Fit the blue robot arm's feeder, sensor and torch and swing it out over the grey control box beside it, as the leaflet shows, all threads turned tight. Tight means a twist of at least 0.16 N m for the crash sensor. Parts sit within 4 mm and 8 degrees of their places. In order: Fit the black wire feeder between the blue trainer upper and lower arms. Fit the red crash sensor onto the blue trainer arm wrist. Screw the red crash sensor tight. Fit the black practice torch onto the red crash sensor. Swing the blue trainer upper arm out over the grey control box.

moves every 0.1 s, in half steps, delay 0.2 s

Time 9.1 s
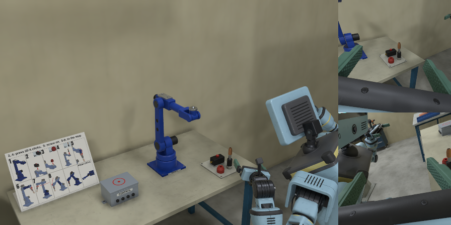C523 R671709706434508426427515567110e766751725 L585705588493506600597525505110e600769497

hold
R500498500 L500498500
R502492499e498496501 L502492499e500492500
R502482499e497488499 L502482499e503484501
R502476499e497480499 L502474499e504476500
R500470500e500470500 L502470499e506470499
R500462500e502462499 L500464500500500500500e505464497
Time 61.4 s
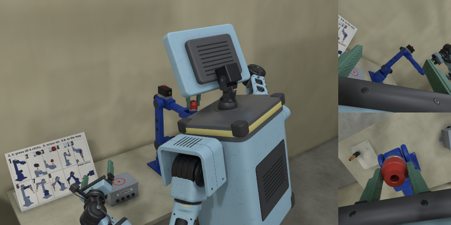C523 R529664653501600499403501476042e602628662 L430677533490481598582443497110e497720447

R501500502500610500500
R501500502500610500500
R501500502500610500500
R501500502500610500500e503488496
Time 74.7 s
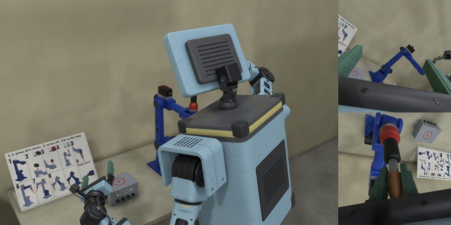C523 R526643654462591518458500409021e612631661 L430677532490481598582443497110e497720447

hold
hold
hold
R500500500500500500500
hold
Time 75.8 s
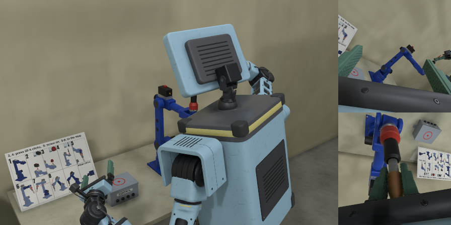C523 R526643654462591518458500409044e611631661 L430677533490481598582443497110e497720447

R502500499
R512498497
R523496493497500499500
R539496485
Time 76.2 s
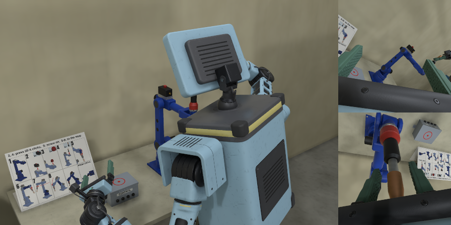C523 R527643654462591518458500409050e612631661 L430677533490481598582443497110e497720447

R553498476
R557500479495504503500
R548502490486508507500
R532504506473514513500
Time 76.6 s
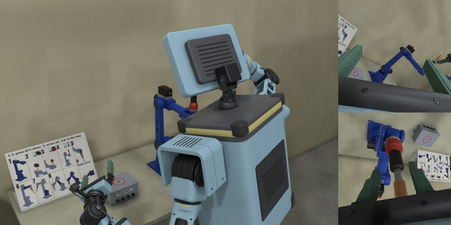C523 R537642650461591516457498410050e621633659 L430677532490481598582443497110e497720447

R520506522461520517500
R512506534449526518500
R511504541441530520460
R505504542436530520460
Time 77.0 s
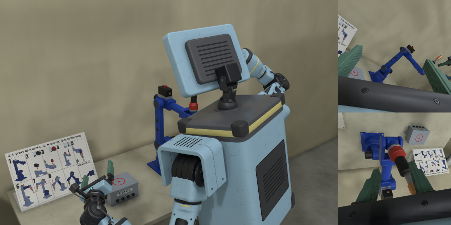C523 R542643653452588498446469422050e631639655 L430677533490481598582443497110e497720447

R494504538433530517460
R477506536431528514464
R463506534431526509500
R458508527435520508500
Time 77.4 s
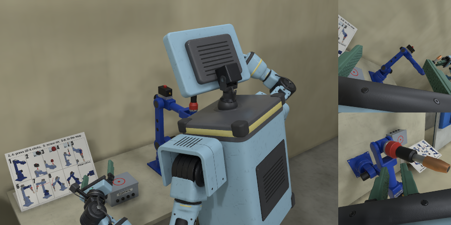C523 R541644662438573469438431461007e636642652 L430677533490481598582443497110e497720447

R457508521441516507500
R453516503453512503500
R448524485467510501500
R445532469480506501500
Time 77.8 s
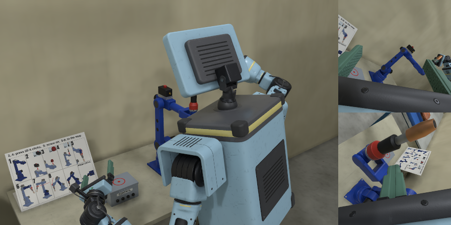C523 R530647665431551449438422506000e631643655 L430677533490481598582443498110e497720447

R449534460
R460528464498500501500
R473520473
R487512486
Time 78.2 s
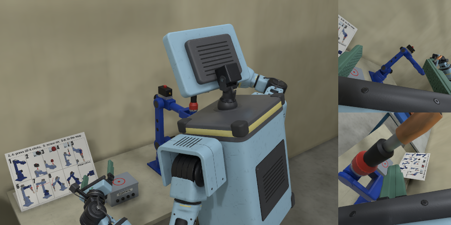C523 R520653658430547447439422512000e628644657 L430677533490481598582443497110e497720447

R496504495
hold
hold
R506498490
R514496480
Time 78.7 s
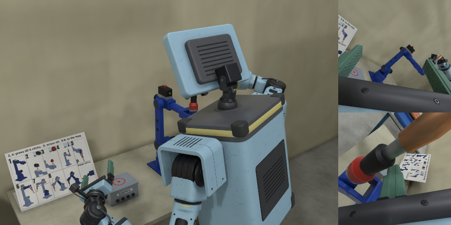C523 R519654657429547447439422512000e627644657 L430677533490481598582443497110e497720447

R522496472
R526498463
R533500450
R540504440
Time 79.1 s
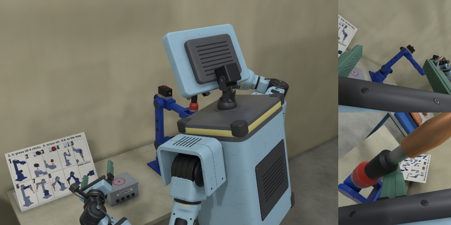C523 R523654652429547448439422512000e632644655 L430677533490481598582443498110e497720447

R543510437
R542516439e547506468
R540524440e544508467
R540532445e541512466
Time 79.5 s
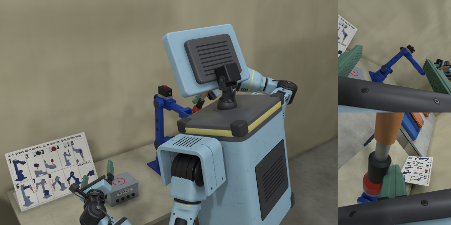C523 R530656642429547448439422512000e642645648 L430677533490481598582443497110e497720447

R537538448
R535552454
R532556460
R530560465
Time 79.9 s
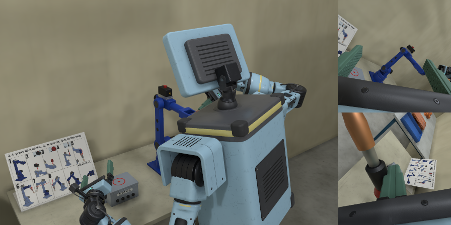C523 R536664632428547449440421512000e650646641 L429677533490481598582443498110e497720447

R526564472
R523568478
R516570488
R511572495
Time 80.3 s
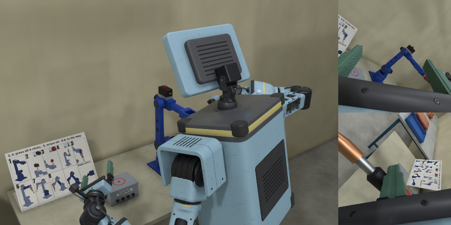C523 R540676627428546448440421512000e654647637 L430677532490481598582443497110e497720447

R504574505
R499572512
R494570519
R490566525
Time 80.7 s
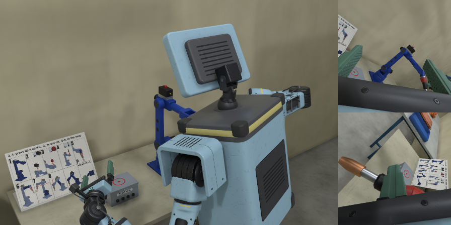C523 R540690627428546448440421512000e652647639 L430677532490481598582443497110e497720447

R485558529
R483550533
R482544536
R480538537
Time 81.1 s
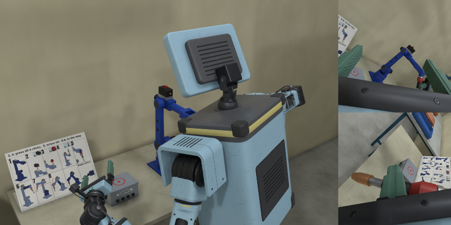C523 R536701632429546447440421512000e645648645 L430677532490481598582443497110e497720447

R480528537
R481522534
R483514528
R486510525
